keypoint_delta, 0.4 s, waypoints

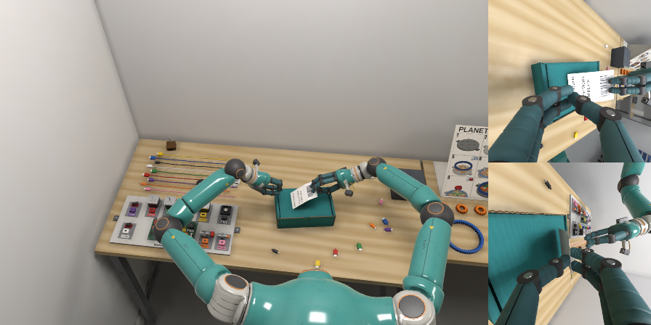R 223 1256 940, -90 44 -6, -44 -90 0, 0, tips 0 -6 145, 12 7 146, -12 8 146. L 83 1257 941, 64 75 18, 77 -63 -11, 0, tips 0 6 145, 12 -3 146, -12 -3 146. Base. Camera 1406, -3 76 65, 100 3 0

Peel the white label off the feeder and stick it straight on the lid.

R495516501520529500515532500t500505498i500493497m500494497 L500500501t500498499i500502499m500501499 B500500500
